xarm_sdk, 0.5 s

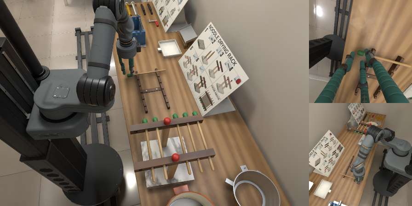R 307 356 53, 0 -1 -100, 38 92 -1, 38. Base. Camera 358 -462 900, 7 57 -82, 100 -8 3
arm.set_servo_cartesian([306.7, 355.7, 53.2, -179.5, 0.1, 157.7])
arm.set_gripper_position(252)
base.move(0.0, 0.0, 0.0)

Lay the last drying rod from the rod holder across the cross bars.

arm.set_servo_cartesian([306.9, 353.5, 34.2, -179.5, 0.1, 158.6])
base.move(0.0, 0.1, 0.0)
